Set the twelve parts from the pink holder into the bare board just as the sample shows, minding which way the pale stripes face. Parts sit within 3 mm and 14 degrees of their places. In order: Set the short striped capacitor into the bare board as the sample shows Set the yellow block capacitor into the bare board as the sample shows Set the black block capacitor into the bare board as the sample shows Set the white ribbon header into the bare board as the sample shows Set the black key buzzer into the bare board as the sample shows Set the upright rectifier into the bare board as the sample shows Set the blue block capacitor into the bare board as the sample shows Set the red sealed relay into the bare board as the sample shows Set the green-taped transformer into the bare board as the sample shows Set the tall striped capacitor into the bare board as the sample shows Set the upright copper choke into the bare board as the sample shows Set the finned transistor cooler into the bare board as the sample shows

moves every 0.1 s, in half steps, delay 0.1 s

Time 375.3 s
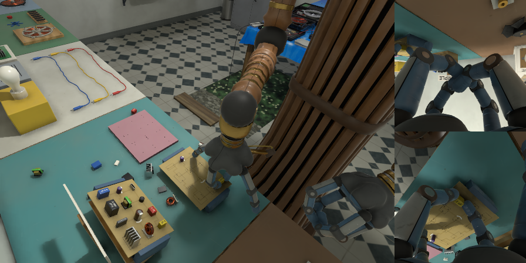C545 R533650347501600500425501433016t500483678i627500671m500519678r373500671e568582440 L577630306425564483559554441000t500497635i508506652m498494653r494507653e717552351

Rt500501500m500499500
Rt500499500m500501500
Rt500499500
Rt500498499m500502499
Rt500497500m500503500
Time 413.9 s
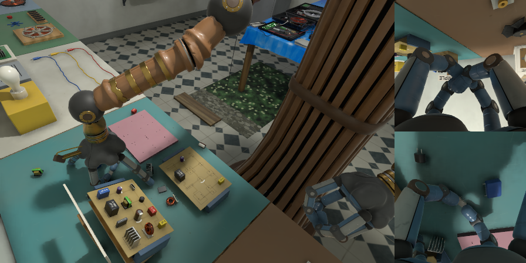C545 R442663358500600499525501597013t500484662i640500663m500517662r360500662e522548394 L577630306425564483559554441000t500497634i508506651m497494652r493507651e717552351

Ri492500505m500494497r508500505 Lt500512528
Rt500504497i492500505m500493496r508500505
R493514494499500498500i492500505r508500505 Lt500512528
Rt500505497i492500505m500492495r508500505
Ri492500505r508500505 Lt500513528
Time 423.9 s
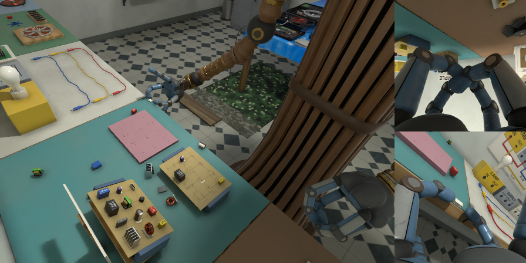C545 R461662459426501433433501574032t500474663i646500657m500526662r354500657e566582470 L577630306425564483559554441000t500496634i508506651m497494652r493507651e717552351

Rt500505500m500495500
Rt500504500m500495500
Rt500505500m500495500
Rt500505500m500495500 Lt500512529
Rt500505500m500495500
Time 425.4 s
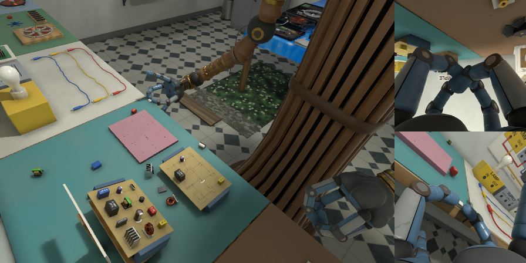C545 R461662459426501433433501574013t500485663i632500669m500517663r368500668e566582470 L577630306425564483559554441000t500496634i508506651m497494652r493507651e717552351

R493506503i493500504r508500505
R493498503i492500504r508500505
R487488499503500501500 Lt500513529
R489486498506498498500t500506495i494500503r503500501e459498396
R493488498506498493500i494500503e452492399
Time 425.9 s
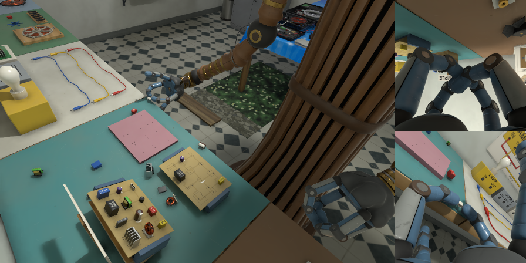C545 R461658459426502433433499574013t500485663i621500675m500517663r379500675e565583461 L577630306425564483559554441000t500495634i508506651m497494652r493507651e717552351

R499490496505498491500e467490416
R500486489511498485500r503500501e480486411 Lt500512529
R501482487519498477500e489480395
R501480480523498472500r504500502
R501478476528498468500
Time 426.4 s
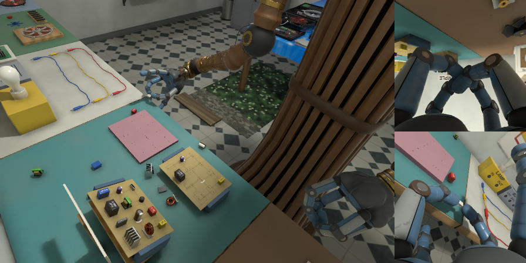C545 R461653457428521434433500574013t500485663i616500677m500517663r382500676e556579435 L577630306425564483559554441000t500497633i508506651m497494652r493507651e717552351

R501476474530498467500
R501476474530500467500
R500478472532500466500
R502482467531498464500
R503484464529498465500
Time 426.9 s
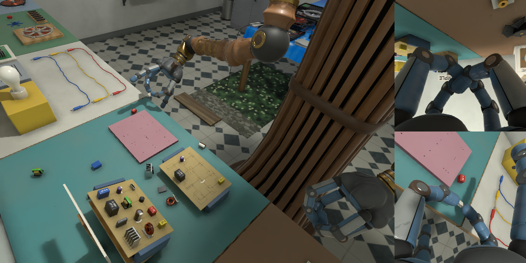C545 R463647450441560446433500574013t500485663i616500677m500517663r384500677e557571409 L577630306425564483559554441000t500497633i508506651m497494652r493507651e717552351

R504484460530498467500
R505486457532500466500e533472446
R505490453531500464500
R506492450531498464500
R507494446532498466500
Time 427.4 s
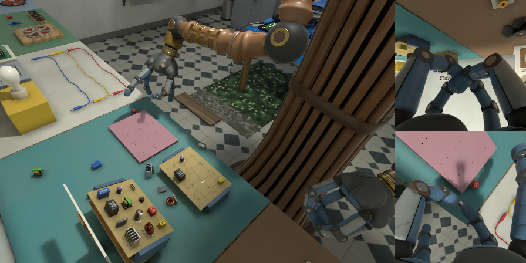C545 R466643440465588467432500573012t500485663i616500677m500517663r384500677e562564394 L577630306425564483559554441000t500496634i508506651m497494652r493507651e717552351

R509494441532500466500
R515496434531500464500 Lt500513529
R524496424530498467500
R540498409524498473500
R553500400515500483500
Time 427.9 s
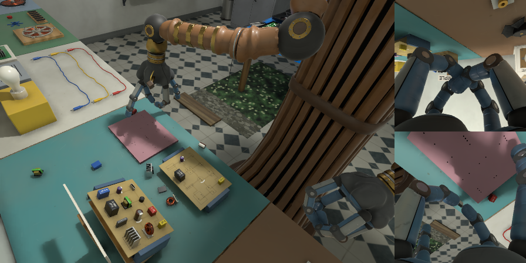C545 R473641423494600494432500573012t500485663i616500677m500517663r384500677e564555383 L577630306425564483559554441000t500496633i508506651m497494652r493507651e717552351

R563502398 Lt500512529
R570504400500498500500
R571506401499498503500e621458474
R570510404499500503500e617458480
R566516405498500501500
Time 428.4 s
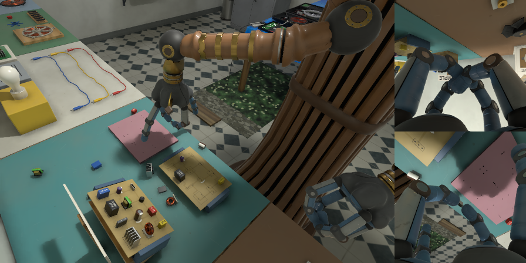C545 R492640396496600498431499573012t500485663i616500677m500517663r384500677e585545373 L578630306425564483559554441000t500497633i508506651m497494652r493507651e717552351

R562522411498500501500
R554528423498500501500
R541534439496500501500
R523538465
R509534484
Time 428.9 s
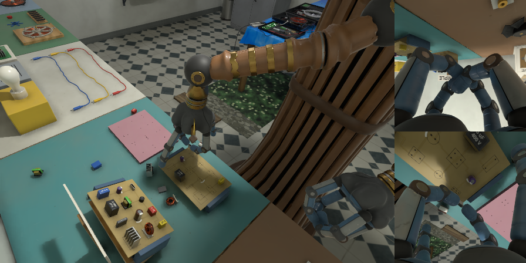C545 R508647375494600496432499573013t500485663i616500677m500517663r384500677e601537370 L578630306425564483559554441000t500497633i508506651m497494652r493507651e717552351

R500520494
hold
hold
R497506497502502499500
R494506496504504499500
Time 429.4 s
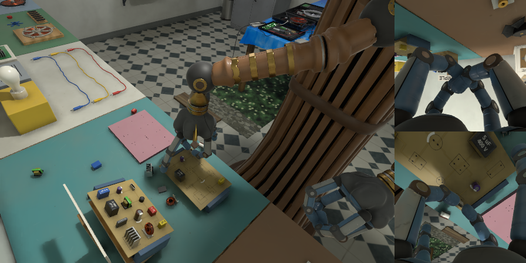C545 R508650374495600496432499573013t500485663i616500677m500517663r384500677e601538371 L577630306425564483559554441000t500496634i508506651m497494652r493507651e717552352

R492508497 Lt500513529
R495508498
R497508499
R497508499
R497508499 Lt500512529
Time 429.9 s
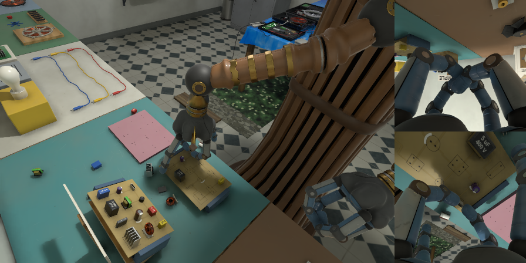C545 R508651374495600498433498574013t500485663i616500677m500517663r384500677e600538370 L577630306425564483559554441000t500497633i508506651m497494652r493507651e717552351

R497510499
R496510500
R496510500
hold
hold
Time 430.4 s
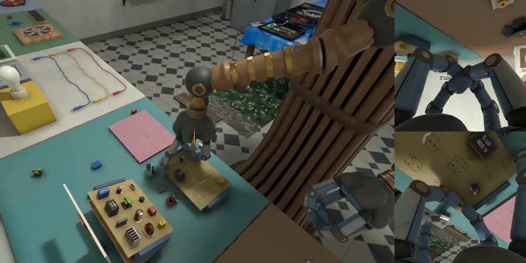C545 R508652374495600498433498574013t500485663i616500677m500517663r384500677e600539371 L577630306425564483559554441000t500497633i508506651m497494652r493507651e717552351

R497506499
hold
Rt500504497m499493496
Rt500501499m500498499
Rt500499500m500501500
Rt500498500
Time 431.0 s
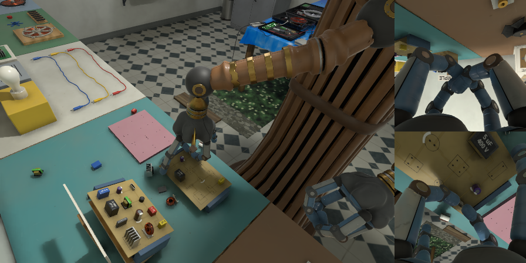C545 R508653374495600498433498574013t500485663i616500677m500517663r384500677e600539371 L577630306425564483559554441000t500496633i508506651m497494652r493507651e717552351

Rt500497500m500503500
Rt500493500i513500493m500506500r487500493
Ri517500491r483500491
Ri520500487r480500487 Lt500513529
Ri516500489r484500489
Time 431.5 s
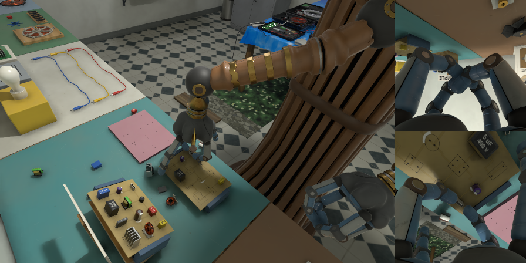C545 R508653374495600498433498574024t500478663i626500672m500522663r374500672e600539371 L577630306425564483559554441000t500496634i508506651m497494652r493507651e717552351

Ri513500490r487500490
R497502497
R497486497i504500496r496500496 Lt500512529
R496472500
R496470500
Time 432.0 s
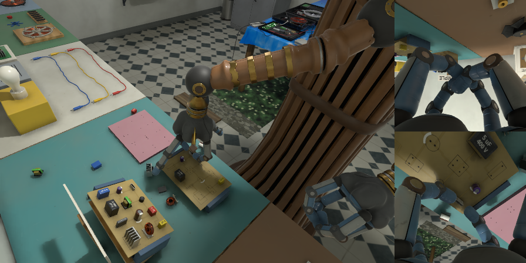C545 R508651374495600498433498574027t500477663i644500659m500523663r356500659e600538370 L577630306425564483559554441000t500497633i508506651m497494651r493507651e717552351

R497478497i501500499r499500499
R497490497
hold
hold
R496504500
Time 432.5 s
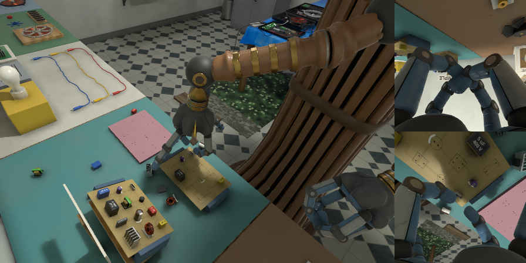C545 R508645374495600498433498574027t500477663i645500658m500523663r355500658e601536369 L577630306425564483559554441000t500497633i508506651m497494652r493507651e717552351

hold
hold
R495504498
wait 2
R497504499
hold
R497488499 Lt500513529
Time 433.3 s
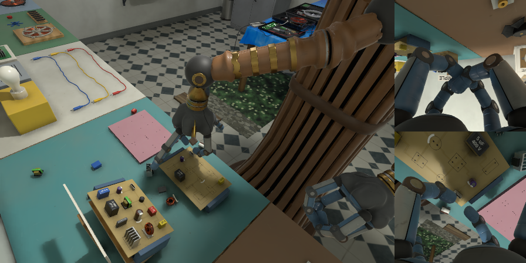C545 R508645374495600498433498574027t500477663i645500658m500523663r355500658e601536369 L577630306425564483559554441000t500496634i508506651m497494652r493507651e717552351

R497462499
R497448497
R497452497
R496470500 Lt500512529
R497490499500500500500
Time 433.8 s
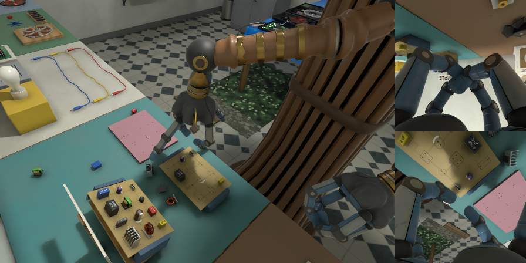C545 R508633374495600497433498574027t500477663i645500658m500523663r355500658e603531366 L578630306425564483559554441000t500497633i508506651m497494651r493507651e717552351

R496502500
hold
hold
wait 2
R493502498500498500500
R489502498500496500500
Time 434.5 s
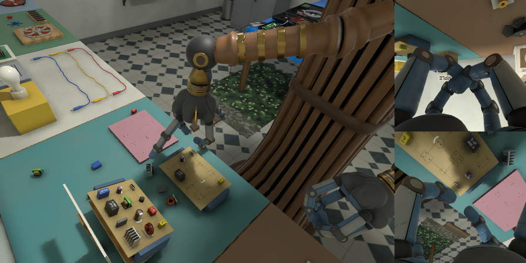C545 R508633374494600497433498574027t500477663i645500658m500523663r355500658e604530366 L577630306425564483559554441000t500497633i508506651m497494651r493507651e717552352

R487502499500494500500
R485500500501494502500e538502515
R482498498501492502500e537506518
R480498497501488502500e534506515
R478498498501488502500e532506515
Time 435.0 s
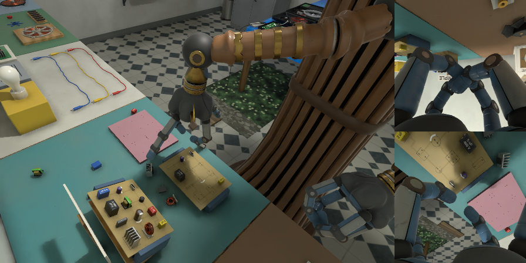C545 R504631374493600498428496569027t500477663i645500658m500523663r355500658e603533367 L577630306425564483559554441000t500496633i508506651m497494652r493507651e717552351

R475496497501486502500e530508516 Lt500513529
R473496498501484504500e531512520 Lt500513529
R471496498501482504500e530514521
R471492496501482504500e528514521
R470492499501480504500e527518524
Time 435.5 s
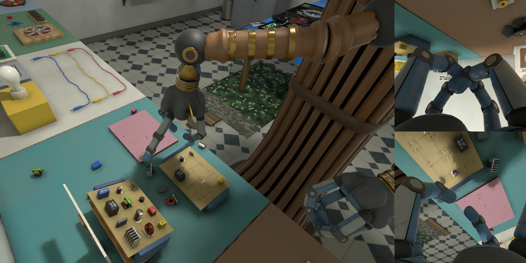C545 R498629374490600499418493557027t500477663i645500658m500523663r355500658e601538371 L577630306425564483559554441000t500496633i508506650m497494651r493507651e717552351

R471492496503478503500e527520524 Lt500512529
R469492497503476503500e525522527
R469490497503474503500e524524529
R468490495503472503500e523526532
R470490495505470502500e522528534
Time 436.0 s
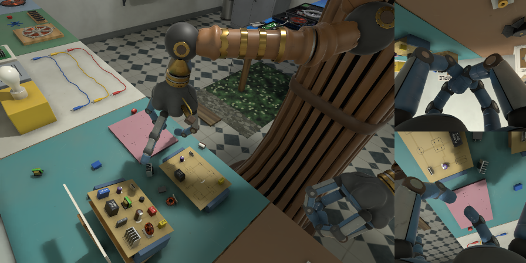C545 R490625374487599500407488536027t500477663i645500658m500523663r355500658e597546376 L577630306425564483559554441000t500497633i508506650m497494651r493507651e717552351

R473490496508468503500e523528536
R474490495508468503500e523530538
R476490494507466502500e520532540
R477492496509464501500e517534543
R480492497509462501500e516534547
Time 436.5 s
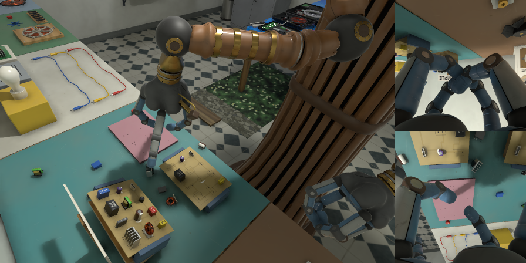C545 R484621373485599503401484503027t500477663i645500658m500523663r355500658e593554384 L577630306425564483559554441000t500497633i508506650m497494651r493507651e717552351

R483494496511462500500e516536552
R488496496513460499500e515536554
R490498497514458499500e513536555
R493498498514458497500e511538560
R497502499516458496500e508540564 Lt500513529
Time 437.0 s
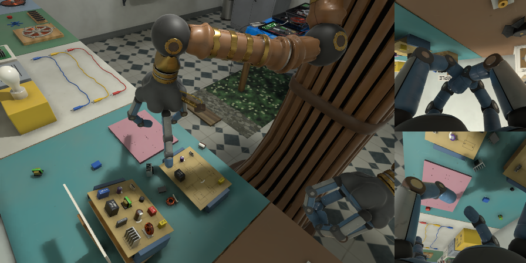C545 R481618373482598510408487463027t500477663i645500658m500523663r355500658e587563394 L577630306425564483559554441000t500496633i508506650m497494651r493507651e717552351

R503510490516468496500e506538564 Lt500513529
R505522470508490499500e504532559
R509530456501512502500e504524550
R513534452499524503500e509522544
R515536456498526505500e509522544
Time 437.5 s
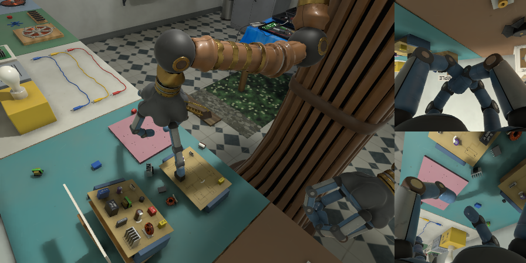C545 R484622366481597516413491452027t500477663i645500658m500523663r355500658e582569403 L577630306425564483559554441000t500497633i508506650m497494651r493507651e717552351

R517538461498526505500e508524548
R520542464498526505500e507524551 Lt500512529
R524544469498528505500e505526552
R524542473498528505500e503526552
R515536479496530506500e499524552
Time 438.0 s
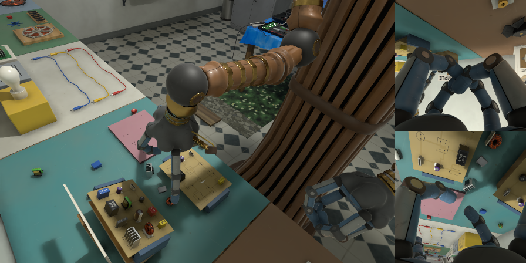C545 R490631356480596521404485477027t500477663i645500658m500523663r355500658e578571406 L577630306425564483559554441000t500497633i508506650m497494651r493507651e717552351

R503526481492534507500e494522552
R495518487490538508500e490522551
R491514488490538506500e489524549
R492516490490538506500e490524551
R493518494490540508500e491522553
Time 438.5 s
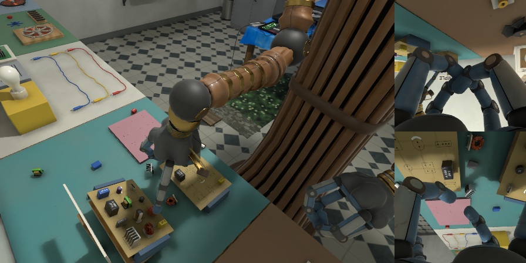C545 R491636352480596521403478512027t500477663i645500658m500523663r355500658e573573409 L577630306425564483559554441000t500497633i508506650m497494651r493507651e717552351

R497518497490540508500e493520554 Lt500512529
R498522501492540507500e494522556
R491524521497538508500i503502498e490524562
R478520560505526507500e492528578
R468514600515514505500e496532594 Lt500513529
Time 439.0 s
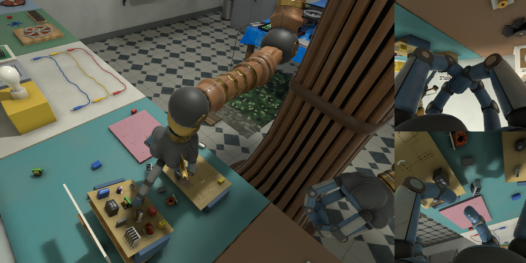C545 R491640355480595523416471546027t500477663i647496656m500524663r355500658e566575415 L578630306425564483559554441000t500496633i508506650m497494651r493507651e717552351

R463510630521512505500i497507503e499532601
R469512641521514505500i493508507e504528604
R484508624522508502500i498502502e511522599
R492506612521506498500i499500501e515520593
R494502595511508496500e518516585 Lt500512529
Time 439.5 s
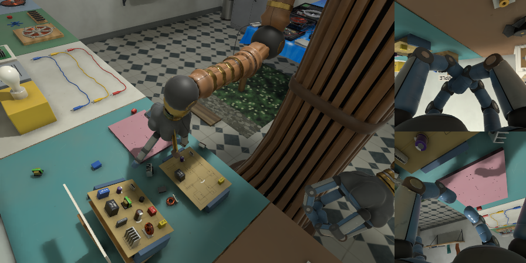C545 R485641389479588542420460545027t500477663i646501657m500524663r355500658e564580433 L577630306425564483559554440000t500497632i508506650m497494651r493507651e717552351

R490500575502510493500 Lt500512530
R485498562494510491500 Lt500512529
R483498556490510491500 Lt500512530
R484496553487512494500 Lt500512529
R487496550487510494500 Lt500512530
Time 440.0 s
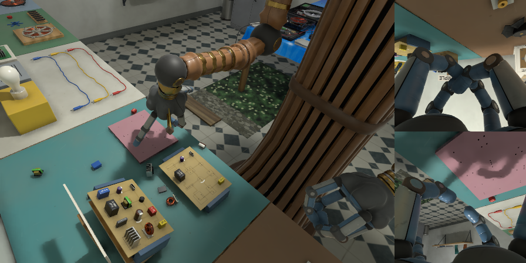C545 R483640408488591540422467553027t500477663i646500658m500524663r355500658e565582445 L577630306425564483559554441000t500497633i508506650m497494651r493507651e717552351

R491494549487508494500 Lt500512529
R494494545487508494500e530504559 Lt500512530
R497494542490508495500 Lt500512529
R499492546487510494500
R500492539488508496500
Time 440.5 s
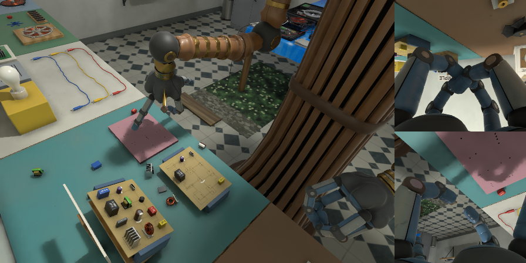C545 R483637421495596529425477562027t500477663i646500658m500524663r355500658e567583453 L577630306425564483559554441000t500496633i508506650m497494651r493507651e717552351

R500492534488506496500
R500492534489506498500e543500545
R502492532490506497500 Lt500512529
R505492528490504497500
R504490526491504499500 Lt500513529
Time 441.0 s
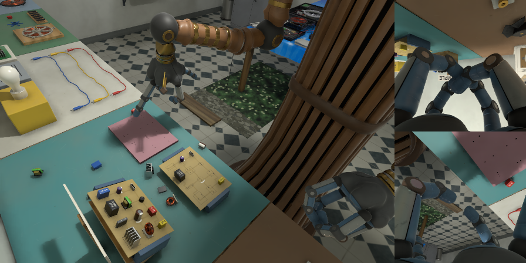C545 R484633429499598518428487568027t500477663i646500658m500524663r355500658e571583459 L577630306425564483559554441000t500496633i508506650m497494651r493507651e717552351

R504492526491504499500
R504492522491504499500e545498532
R504492520493504498500e545498527
R505494517493504498500e544496530
R504494516493502498500e544496530 Lt500512529
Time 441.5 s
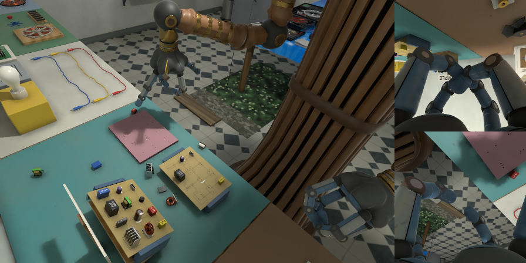C545 R486630435500600510431493572027t500477663i646500658m500524663r355500658e576583462 L577630306425564483559554441000t500497632i508506650m497494651r493507651e717552351

R504494516494502500500e546496529 Lt500512530
R505494513494502500500 Lt500512529
R504496511496502500500 Lt500512530
R502496510496502500500 Lt500512529
R501498508496502500500 Lt500512530
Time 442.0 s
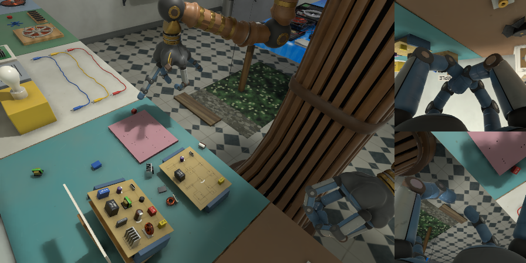C545 R489627439500600504432497573027t500477663i646500658m500524663r355500658e579583464 L577630306425564483559554441000t500497633i508506650m497494651r493507651e717552351

R501500508496502500500 Lt500512529
R500500506 Lt500512530
R500500504
R500500504497502499500e538496515 Lt500512529
hold
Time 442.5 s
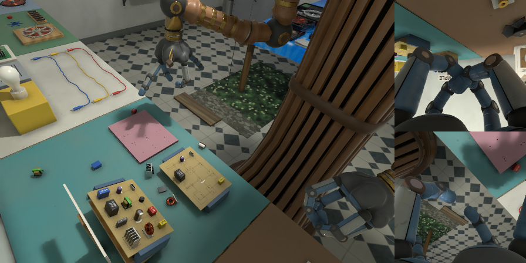C545 R490625440500600501433499574027t500477663i646500658m500524663r355500658e581583465 L577630306425564483559554441000t500496633i508506650m497494651r493507651e717552351

R498504501500500500500
Lt500513529
hold
Lt500513529
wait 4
R498506501 Lt500512529
Lt500512530
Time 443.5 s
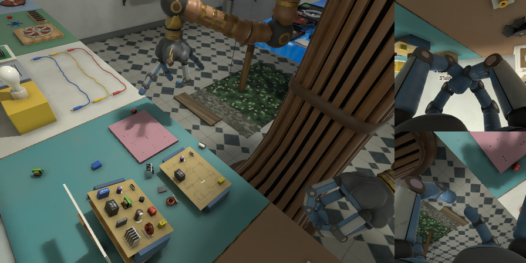C545 R490625441500600500433500574027t500477663i646500658m500524663r355500658e582583465 L577630306425564483559554441000t500497632i508506650m497494651r493507650e717552351

Lt500512529
Lt500512530
Lt500512529
Lt500512530
Re531494531 Lt500512529
Re531494540 Lt500512530
Re529494540
R496504501e529492540 Lt500512529
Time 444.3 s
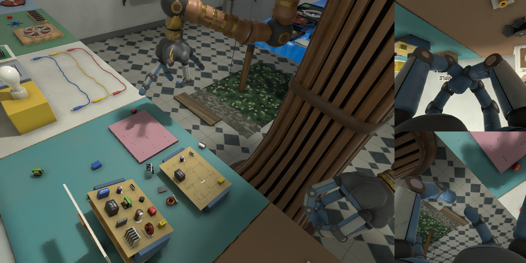C545 R490625440500600500433500574027t500477663i646500658m500524663r355500658e581583467 L577630306425564483559554441000t500496633i508506650m497494651r493507651e717552351

Re528492543
Re526492546
Re527492547 Lt500513529
Re525490548 Lt500513530
Re524490551
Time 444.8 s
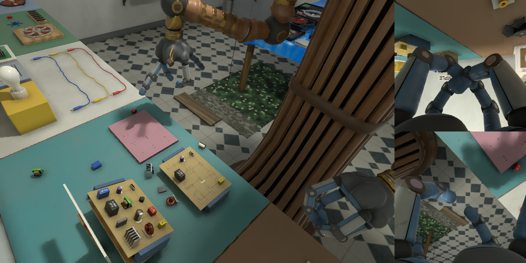C545 R490625441500600500433500574027t500477663i646500658m500524663r355500658e580582471 L577630306425564483559554441000t500496633i508506650m497494651r493507650e717552351

Re523490553 Lt500513529
Re522490556
Re521488558
Re520486561
Re518484562 Lt500512529
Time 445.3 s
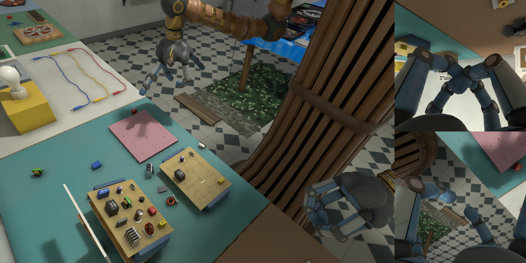C545 R490625441500600500433500574027t500477663i646500658m500524663r355500658e578582476 L577630306425564483559554441000t500497632i508506650m497494651r493507650e717552351

Re518484564 Lt500512530
Re515484567 Lt500512529
Re514482570 Lt500512530
Re512480570 Lt500512529
Re511480573 Lt500512530
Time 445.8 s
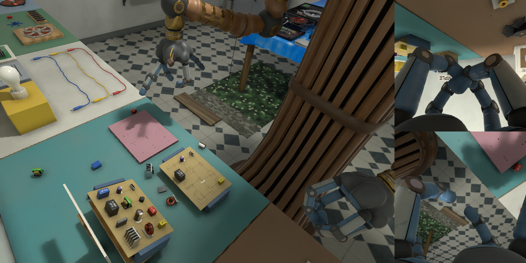C545 R490625440500600500433500574027t500477663i646500658m500524663r355500658e576580483 L577630306425564483559554441000t500497632i508506650m497494651r493507650e717552351

Re509478574 Lt500512529
R487502490e502484555 Lt500512530
R476502466502498499500e494496513 Lt500512529
R465504443505496496500e484508470
R456502425507496495500
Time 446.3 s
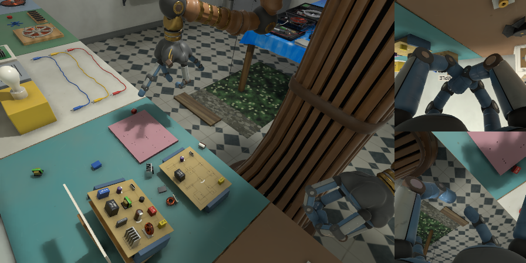C545 R489625437501600500432500574027t500477663i646500658m500524663r355500658e571580485 L577630306425564483559554441000t500496633i508506650m497494651r493507650e717552351

R452502422507496497500
R464500447 Lt500513530
R477500475503498503500
R481500490
R481502490503500501500
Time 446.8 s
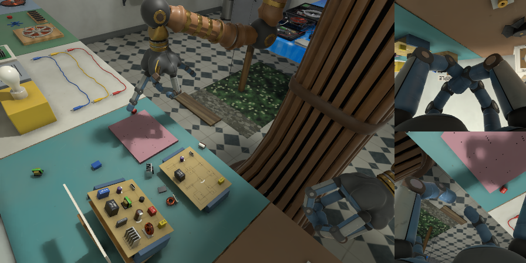C545 R482626422504600505430500571027t500477663i646500658m500524663r355500658e565583459 L577631305425564483559554441000t500495633i508506650m497494651r493507650e717552351

R480502486
R481502484 Lt500512530
R481502484 Lt500512530
R484504487502500499500 Lt500512529
R489506487 Lt500512530
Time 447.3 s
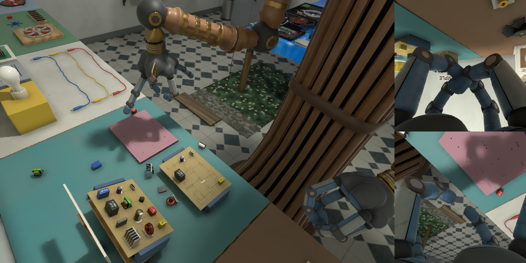C545 R480625418504600506430499571027t500477663i646500658m500524663r355500658e565583451 L577630306425564483559554441000t500497632i508506650m497494651r493507650e717552351

R489506487 Lt500512529
R486504486500498500500 Lt500512530
R473498485501498502500 Lt500512529
R466494483e504500500 Lt500512530
R478498483e515500490 Lt500512529
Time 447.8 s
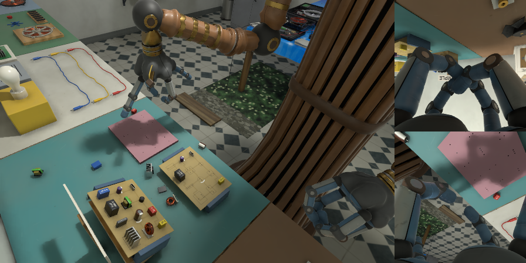C545 R477625415505600507429499570027t500477663i646500658m500524663r355500658e564582443 L577630306425564483559554441000t500497632i508506650m497494651r493507650e717552351

R495510483503500497500e531500486
R497514469504500494500e527494464 Lt500512529
R482512453507498495500e511488451
R474508444507496495500
R469510431507496495500
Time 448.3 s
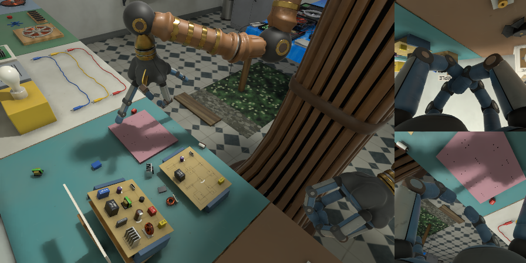C545 R475625407507599508428499569027t500477663i646500658m500524663r355500658e564577420 L578630306425564483559554441000t500496633i508506650m497494651r493507650e717552351

R461516412508494493500 Lt500513530
R455526402508494493500
R454536398509494494500
R455548402507494495500
R458558409505494496500
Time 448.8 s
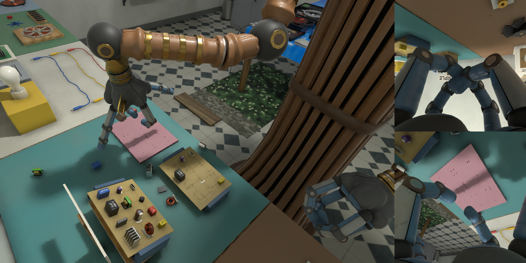C545 R464629384513598516424499565027t500477663i646500658m500524663r355500658e550564399 L577630306425564483559554441000t500495633i508506650m497494651r493507650e717552351

R464564419503496497500 Lt500512530
R469562431501496497500 Lt500512530
R475558447501498497500
R484554465
R489542478
